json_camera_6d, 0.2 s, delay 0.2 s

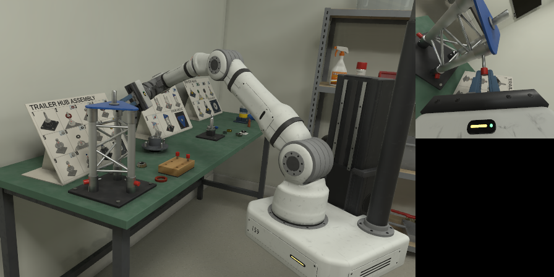R -317 -114 1229, -58 49 -65, -43 -86 -27, 14. Base. Camera 490, 7 -96 -26
{"arm": {"position": [-0.317, -0.114, 1.229], "rotation": [0.696, -0.120, -0.708, -0.427, -0.862, -0.274], "gripper": 0.014}, "base": [0.000, 0.000, 0.000]}

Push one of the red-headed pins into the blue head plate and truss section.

{"arm": {"position": [-0.316, -0.111, 1.219], "rotation": [0.697, -0.120, -0.707, -0.427, -0.862, -0.274], "gripper": 0.000}, "base": [0.000, 0.000, 0.000]}
